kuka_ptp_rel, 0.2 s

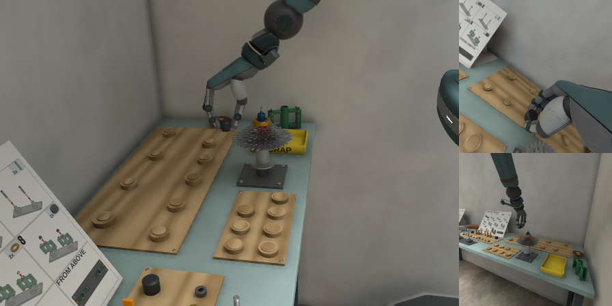R joints -8 24 119 -2 12, 588 99 178, 2 13 -99, 100 -3 2, 18, tips 15 29 124, 24 62 125, 7 62 125. Torso joints 630. Base. Camera 367 951 533, 22 -87 -44, -97 -22 -5

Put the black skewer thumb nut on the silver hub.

PTP_REL {A1 3.94, A2 -5.08, A3 5.38, A4 -0.70, A5 -0.05}
GRIP(2.5)
